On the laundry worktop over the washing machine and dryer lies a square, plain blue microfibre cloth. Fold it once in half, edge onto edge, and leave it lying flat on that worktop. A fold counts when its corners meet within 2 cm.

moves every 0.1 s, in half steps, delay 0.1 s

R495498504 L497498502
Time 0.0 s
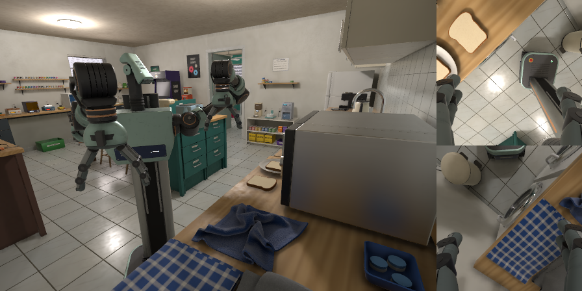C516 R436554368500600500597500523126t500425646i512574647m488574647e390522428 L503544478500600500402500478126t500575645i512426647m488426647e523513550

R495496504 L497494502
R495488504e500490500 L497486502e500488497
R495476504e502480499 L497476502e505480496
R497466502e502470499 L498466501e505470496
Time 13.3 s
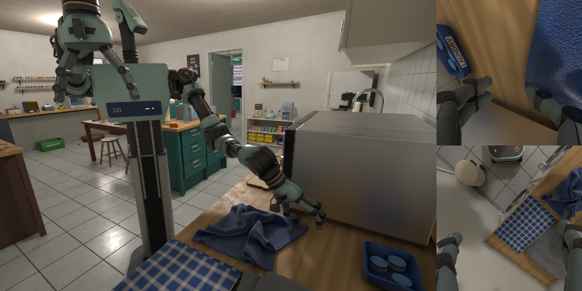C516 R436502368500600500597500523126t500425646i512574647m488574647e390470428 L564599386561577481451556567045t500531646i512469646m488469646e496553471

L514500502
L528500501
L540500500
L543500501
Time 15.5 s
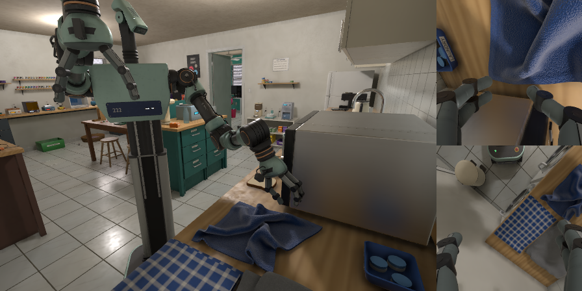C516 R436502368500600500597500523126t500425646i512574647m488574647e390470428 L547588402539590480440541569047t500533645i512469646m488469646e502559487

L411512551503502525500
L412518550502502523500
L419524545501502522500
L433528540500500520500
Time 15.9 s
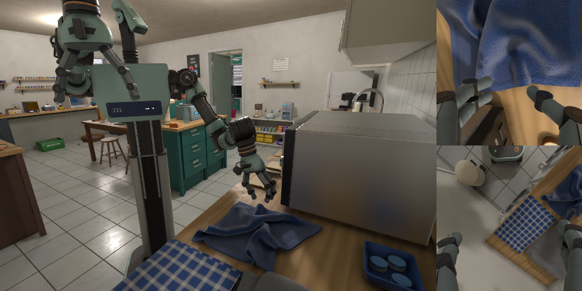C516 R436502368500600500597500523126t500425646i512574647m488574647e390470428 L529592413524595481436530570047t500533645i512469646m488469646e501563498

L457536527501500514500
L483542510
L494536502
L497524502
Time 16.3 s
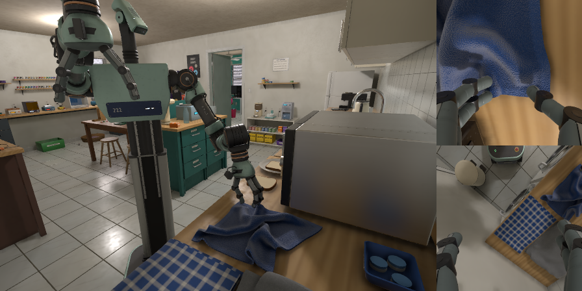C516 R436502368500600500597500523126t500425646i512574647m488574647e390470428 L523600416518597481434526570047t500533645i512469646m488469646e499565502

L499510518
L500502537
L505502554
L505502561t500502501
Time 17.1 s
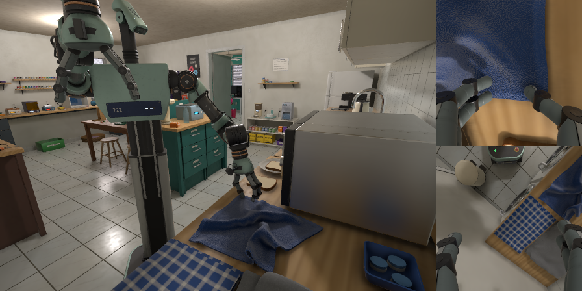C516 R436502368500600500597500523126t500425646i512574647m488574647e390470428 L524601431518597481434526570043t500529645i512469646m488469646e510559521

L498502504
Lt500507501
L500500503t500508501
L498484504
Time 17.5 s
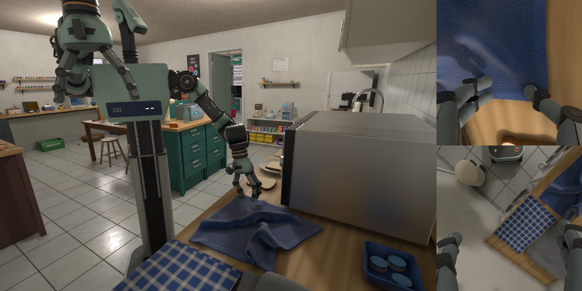C516 R436503368500600500597500523126t500425646i512574647m488574647e390470428 L524601431517597481434526570044t500530645i512469646m488469646e510559521

L496466501t500508501
L489454488497492500500t500503500
L477454475493482500500t500497499
L466462461488474504500t500495499
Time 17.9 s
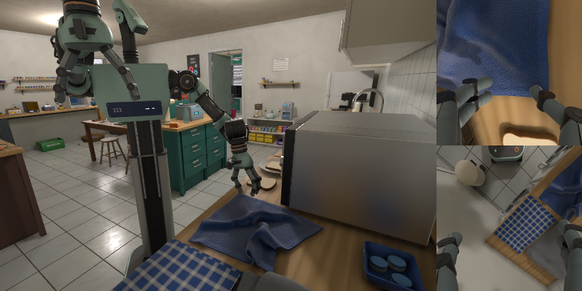C516 R436502368500600500597500523126t500425646i512574647m488574647e390470428 L522593429518596480429527566050t500536646i512469646m488469646e510559517

L460474453486468505500
L458482449486466505500
L458484449486466505500
L456486448486466505500
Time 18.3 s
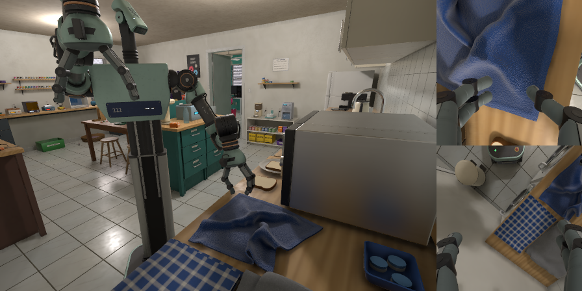C516 R436503368500600500597500523126t500425646i512574647m488574647e390470428 L514589418519595475415529544046t500532645i512469646m488469646e496567505

L455490449486466505500
L456494450489468506500
L459496451492468506500
L460500450497466510500
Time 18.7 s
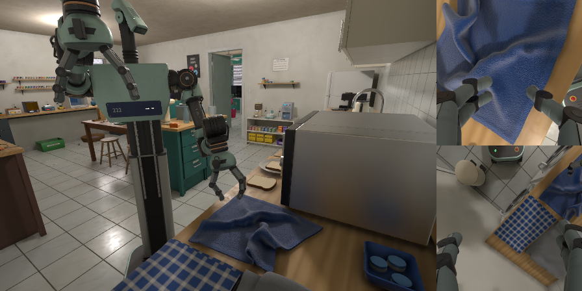C516 R436502368500600500597500523126t500425646i512574647m488574647e390470428 L505588407521594473406527520046t500532645i512469646m488469646e480571492

L459502448504466512500
L459506448507468512500
L459510451507468512500
L462512451508468514500
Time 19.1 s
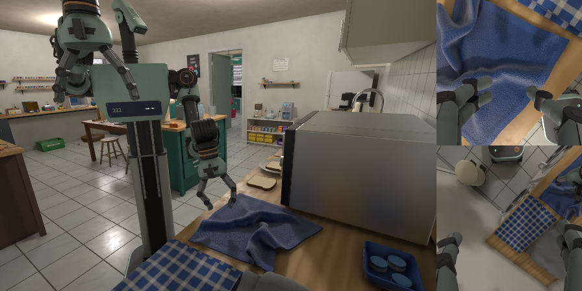C516 R436503368500600500597500523126t500425646i512574647m488574647e390470428 L496590396518597482402517496046t500532645i512469646m488469646e469566477

L462512451508468514500
L463512453507468512500
L464512455505470514500
L472508466503478510500
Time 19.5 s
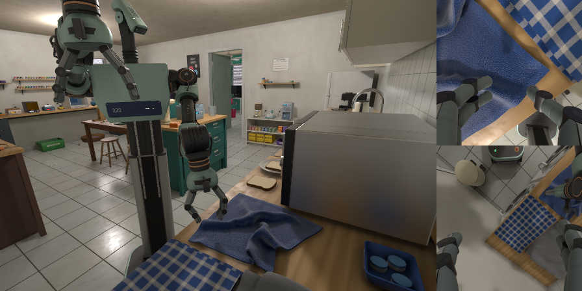C516 R436502368500600500597500523126t500425646i512574647m488574647e390470428 L489593387512599491403510476046t500532645i512469646m488469646e466561467

L480506480502486506500
L490502493
L497498500500498500500
hold
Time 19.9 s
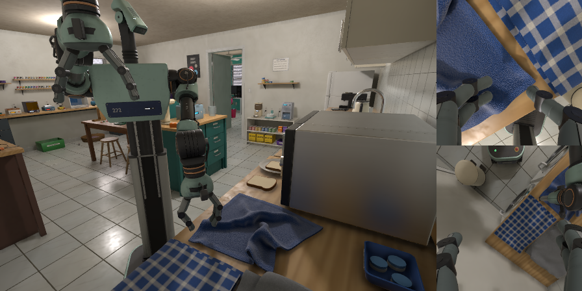C516 R436502368500600500597500523126t500425646i512574647m488574647e390470428 L486594382509599494406506468046t500532645i512469646m488469646e465556462

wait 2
L498498501
L497504500498500501500
L498516497500498503500
L500526497500496503500
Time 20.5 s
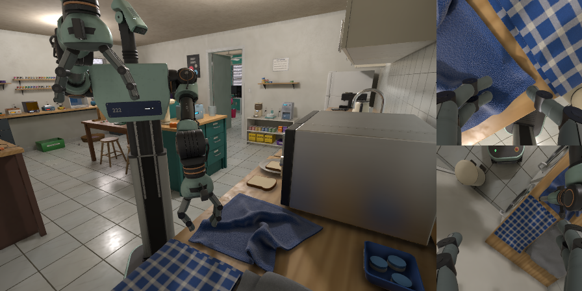C516 R436502368500600500597500523126t500425646i512574647m488574647e390470428 L486595382508599493406505467046t500532645i512469646m488469646e466556462

L500528497
L497528500
L496522501
L498512501t500495500i500505500m500505500
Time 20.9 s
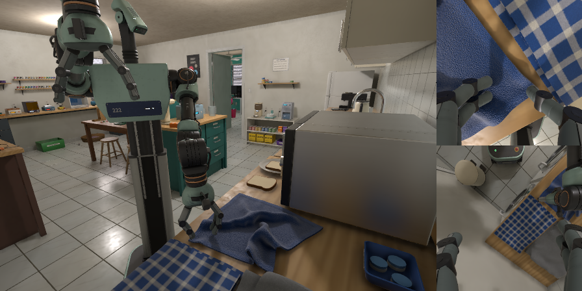C516 R436502368500600500597500523126t500425646i512574647m488574647e390470428 L486601381507600493406504466046t500532645i512469646m488469646e466557462

L502504503
L504502505i500505500
L506502505t500496500i500505500m500505500
L506500505t500496500i500505500m500505500
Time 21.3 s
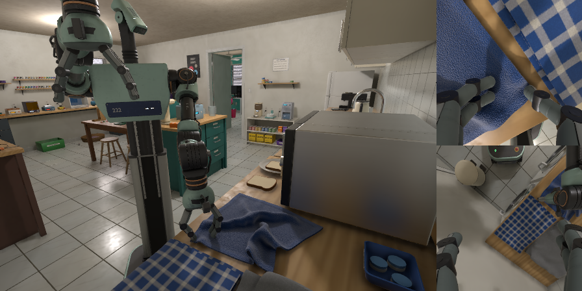C516 R436502368500600500597500523126t500425646i512574647m488574647e390470428 L486603381507600493406504466037t500528645i512474646m488473646e467557463

L506500505t500496500i500505500m500505500
L505500506t500496500i500505500m500504500
L505500506t500496500i500505500m500504500
L505500506t500496500i500505500m500504500
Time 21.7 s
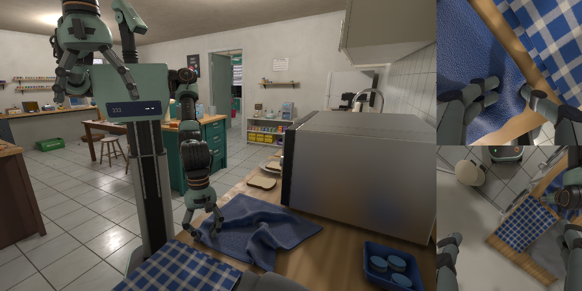C516 R436503368500600500597500523126t500425646i512574647m488574647e390470428 L488603382507600493406504466027t500524645i512480646m488479646e468557463

L506500505t500496500i500505500m500504500
Lt500496500i500505500m500504500
L505500504t500496500i500505500m500504500
L506500505t500496500i500505500m500504500
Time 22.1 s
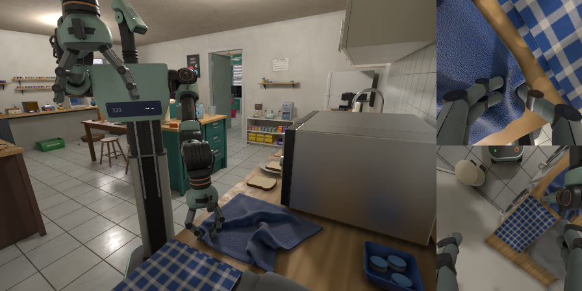C516 R436502368500600500597500523126t500425646i512574647m488574647e390470428 L489603382507600493406504466017t500519645i512485647m488484646e468557463

L506500505t500496501i500505500m500504501
L504500505t500496501i500505500m500503501
L504500505t500496501i500505500m500504501
L505502506t500495500i500505500m500504500
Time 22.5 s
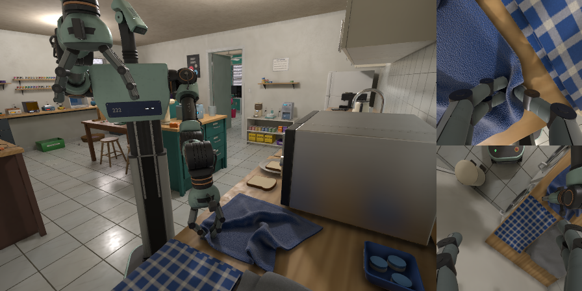C516 R436502368500600500597500523126t500425646i512574647m488574647e390470428 L490603382507600493406504466008t500514646i512491647m488489646e469557464

L506502505t500494500i500505500m500505500
Lt500494500i500506500m500505500
Lt500499499i500507499m500505500
L501502504m500506500
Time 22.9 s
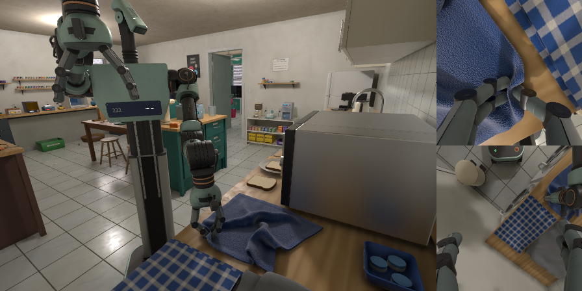C516 R436502368500600500597500523126t500425646i512574647m488574647e390470428 L491602383507600493406504466003t500512647i512493648m488492647e470557464

L501502504m500507499
L500492507t500496498i500504498m500502499
L502476513t500491497i500506497m500504498
L505462516t500488495i500508496m500506496
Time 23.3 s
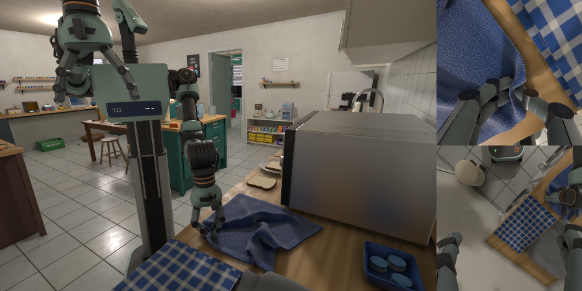C516 R436503368500600500597500523126t500425646i512574647m488574647e390470428 L491601383507600493406504466002t500515647i512496648m488495647e470558464

L506456518t500487495i500509496m500507496
L505464516
hold
hold
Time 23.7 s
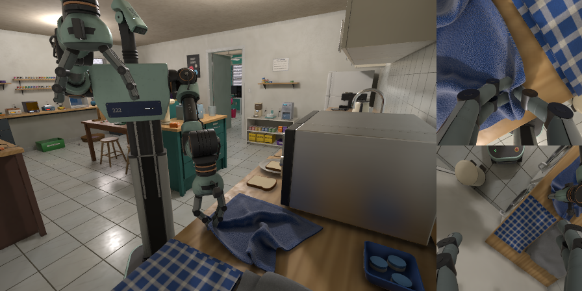C516 R436502368500600500597500523126t500425646i512574647m488574647e390470428 L493594386507599493406504466001t500514646i512496647m488494647e471558465

hold
hold
L497496502
L498496504
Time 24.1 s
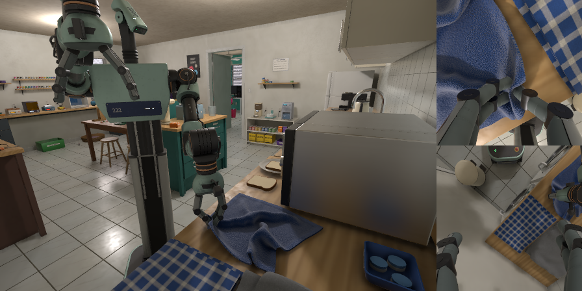C516 R436502368500600500597500523126t500425646i512574647m488574647e390470428 L493594386507600493406504466001t500514646i512496647m488494647e471558465

L500490510495496504500
L506484518489490508500
L512476526484484512500
L515470534483480515500
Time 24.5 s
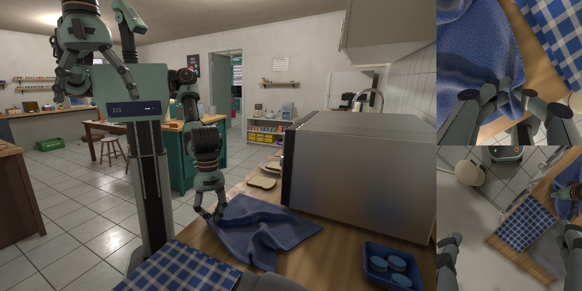C516 R436502368500600500597500523126t500425646i512574647m488574647e390470428 L494592389504599488408499461001t500514646i512496647m488494647e475561470

L517464537483478517500
L519460543485476521500
L520460545487476522500
L520466545487476522500
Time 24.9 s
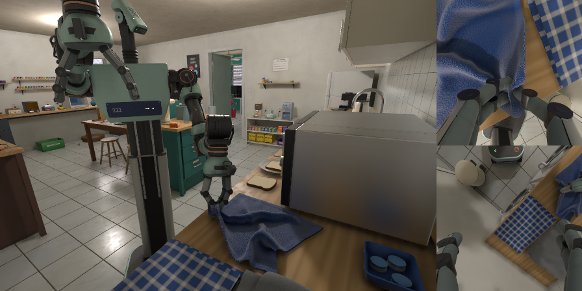C516 R436502368500600500597500523126t500425646i512574647m488574647e390470428 L498585396493597477417481448001t500513646i512496647m488495646e488564481

L519474546488476521500
L518482549494476519500
L520490550502474516500
L520500550511474512500
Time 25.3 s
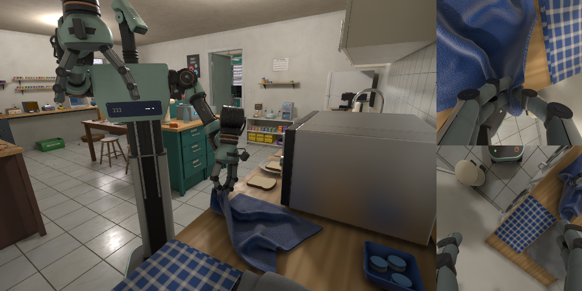C516 R436502368500600500597500523126t500425646i512574647m488574647e390470428 L502580406484594468432467435000t500513646i512496647m488495646e503561496

L522510553517474510500
L524520557522474509500
L526528558522476509500
L524534557523476511500
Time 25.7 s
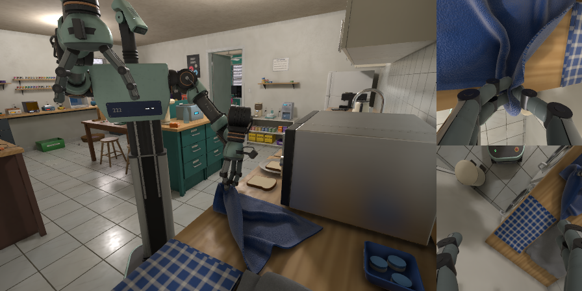C516 R436503368500600500597500523126t500425646i512574647m488574647e390470428 L508583417483596478448472419000t500513646i512496647m488495646e511557505

L520532547518478511500
L516532538514482509500
L513536530512486506500
L511538524510488507500
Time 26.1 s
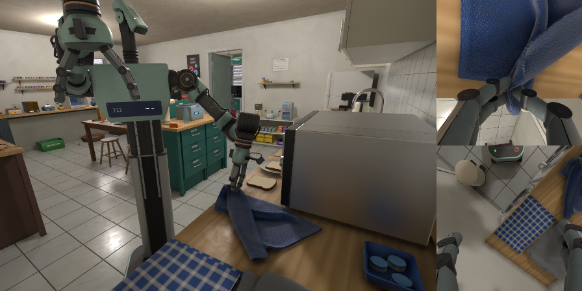C516 R436502368500600500597500523126t500425646i512574647m488574647e390470428 L512591427479597487463480409000t500512646i512496647m488495646e515555511

L506536518512488506500
L505530514514486505500i500508496
L500516507510490503500t500496497i500501498m500500499
Lt500508499i500486499m500487500
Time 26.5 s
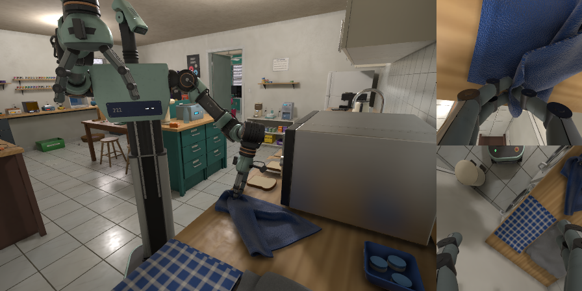C516 R436502368500600500597500523126t500425646i512574647m488574647e390470428 L514599430475597494472487405000t500512646i512496647m488495646e513556511

L497494502t500516499i500484499m500479500
Lt500517501i500477500m500479501
Lt500511500i500484500m500487500
L498496501t500504500i500491500m500494500
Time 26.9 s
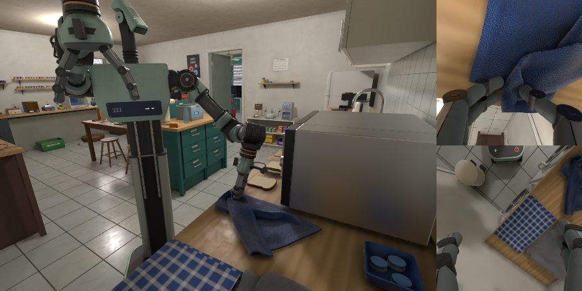C516 R436502368500600500597500523126t500425646i512574647m488574647e390470428 L514598430475597494473487405034t500527645i512478646m488475647e514556511

Li500497500
hold
hold
hold
L497478502t500503500i500497500m500497500
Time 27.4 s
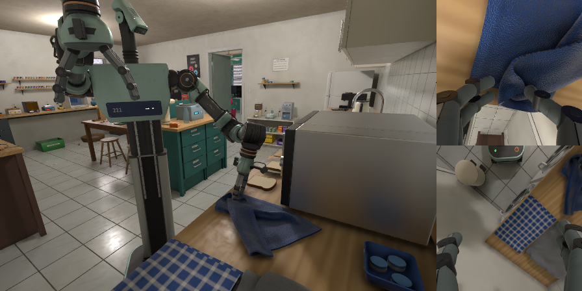C516 R436503368500600500597500523126t500425646i512574647m488574647e390470428 L514598430475597494473487405040t500529645i512472646m488472647e514556511

L498458501
L500444493496506498500
L501438482495512496500
L501456472492520493500
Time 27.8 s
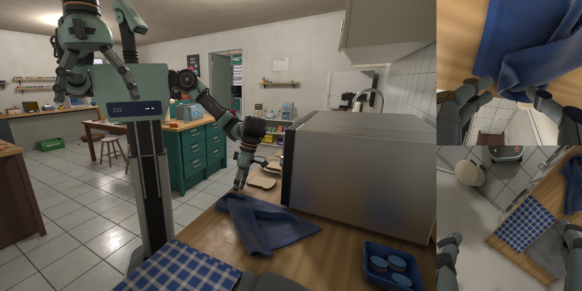C516 R436502368500600500597500523126t500425646i512574647m488574647e390470428 L515589429476597493470486406045t500532645i512470646m488469647e516553508

L501478464490530490500
L502490459486534488500
L502492456486534488500
L502492456486532488500
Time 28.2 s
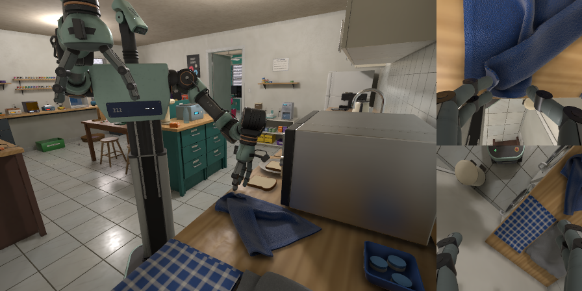C516 R436503368500600500597500523126t500425646i512574647m488574647e390470428 L515585422480598490452482414046t500532645i512470646m488469647e513555501

L502492456486534488500
L504494455485534486500
L505496456486534488500
L503498458486532488500
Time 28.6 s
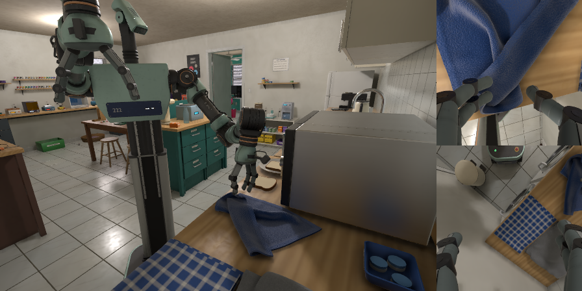C516 R436502368500600500597500523126t500425646i512574647m488574647e390470428 L517584411486598484431479431046t500532645i512470646m488469647e508556493

L502498456486532488500
L502500456486534488500
L504500455486534488500
L505502456485534486500
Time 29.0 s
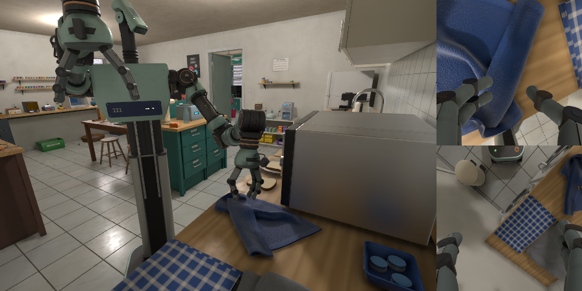C516 R436502368500600500597500523126t500425646i512574647m488574647e390470428 L518584400489597477413480456046t500532645i512470646m488469647e503556484

L505504456483534487500
L504506455484534489500
L504508455486534488500
L504510455486532488500
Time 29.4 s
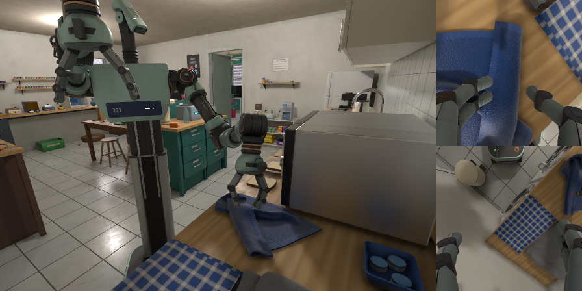C516 R436502368500600500597500523126t500425646i512574647m488574647e390470428 L519586391491595470404484478046t500532645i512470646m488469647e501556481

L504512455486532488500
L505512456486534488500
L504512455485534486500
L503512458485532486500
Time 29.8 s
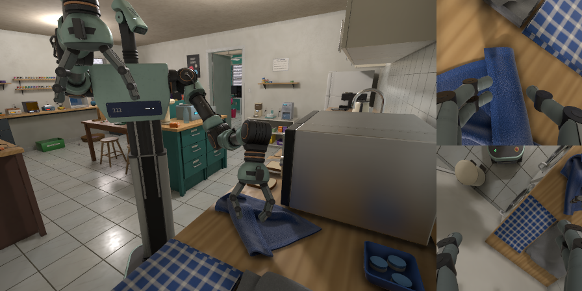C516 R436502368500600500597500523126t500425646i512574647m488574647e390470428 L521589381490592463400491504046t500532645i512470646m488469647e499554475

L503514458486534488500
L503512458486532488500
L503510460487530490500
L503508470490524493500
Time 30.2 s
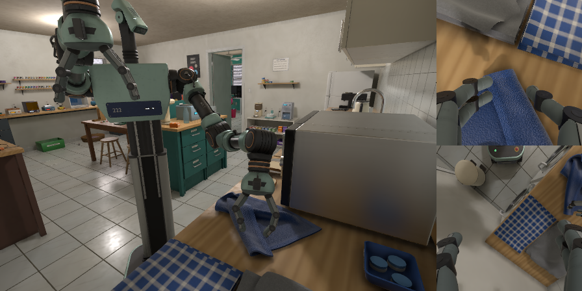C516 R436502368500600500597500523126t500425646i512574647m488574647e390470428 L522592370488589456405503531046t500532645i512470646m488469647e497549468

L501504482492516493500
L500500493495508496500
L497498500
hold
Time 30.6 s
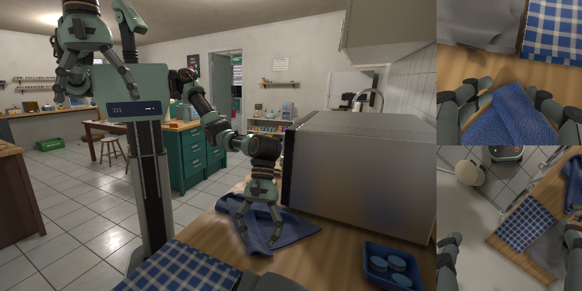C516 R436502368500600500597500523126t500425646i512574647m488574647e390470428 L523594365486587453409508541046t500532645i512470646m488469647e497548466

hold
L499506506500508503500
L502518509496516505500t500496500i500503500m500503500
L503526508495512504500t500500501i500500501m500501500
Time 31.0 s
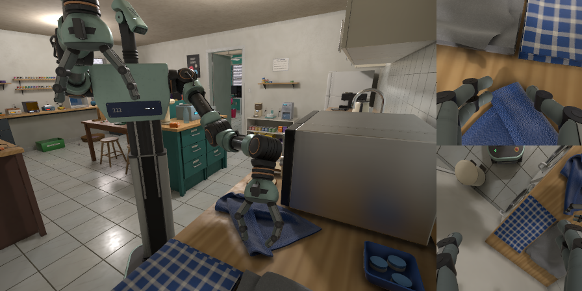C516 R436502368500600500597500523126t500425646i512574647m488574647e390470428 L523595366483587453411507544045t500532645i512470646m488469647e498547466

L502530506498506501500t500497500i500503500m500503500
L496524505t500501500i500499500m500499500
L494516502t500495500i500505500m500504500
L498508501t500495500i500505500m500505500
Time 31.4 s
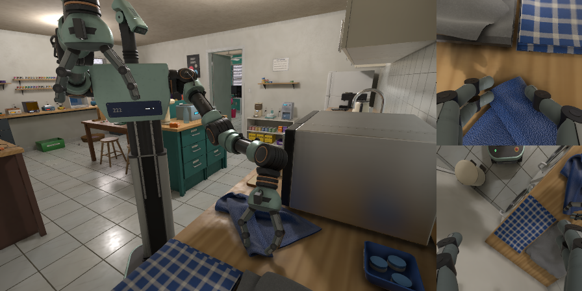C516 R436502368500600500597500523126t500425646i512574647m488574647e390470428 L523601367480586453413506548042t500530646i512471647m488471647e499546466

L503502500t500495500i500505500
L503500500499498498500t500495500i500505500m500505500
L503500500t500495500i500505500m500505500
L503500500499500498500t500495500i500505500m500505500
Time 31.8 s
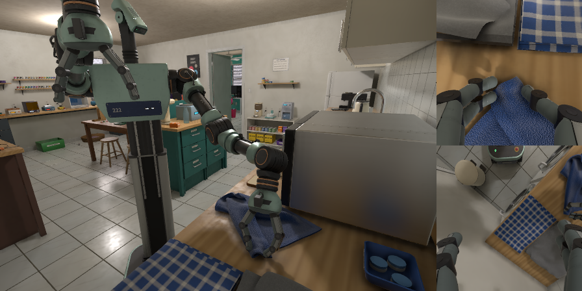C516 R436502368500600500597500523126t500425646i512574647m488574647e390470428 L524602366480586452412507548032t500525646i512476647m488476646e499546465

L504498502t500495500i500505500m500505500
L504498502500500497500t500495500i500505500m500505500
L504498499499500496500t500495500i500505500m500504500
L503498500498500497500t500495500i500505500m500504500
